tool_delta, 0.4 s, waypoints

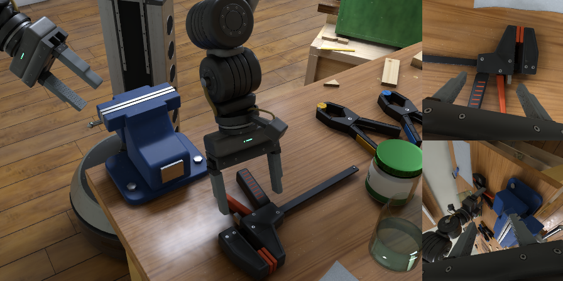R -204 443 629, 75 59 -29, -54 81 23, 60. L 67 581 527, 18 92 -35, -89 0 -45, 92. Camera 620, 0 66 75, 100 0 0

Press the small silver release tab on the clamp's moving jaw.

R500500500 L500500521500500500460
